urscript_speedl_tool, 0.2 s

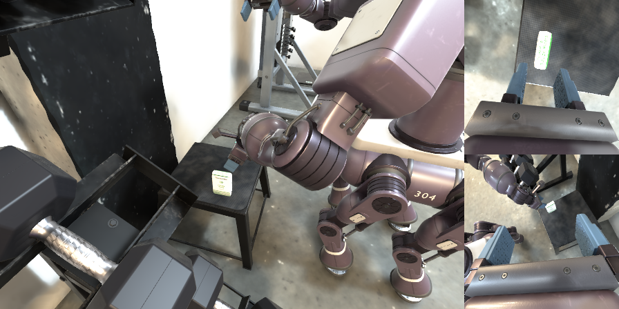R 86 153 949, -39 57 -72, -83 13 54, 94. L -3 562 660, -43 90 11, 26 0 96, 42. Camera 1041, 0 62 78, 100 0 0

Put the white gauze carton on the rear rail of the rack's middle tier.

speedl(in_tool([0.000, 0.000, 0.000, 0.00, 0.00, 0.00]), a=5) # right
rq_move(0) # right
speedl(in_tool([-0.006, 0.002, 0.048, 0.01, -0.07, 0.00]), a=5) # left
rq_move(141) # left
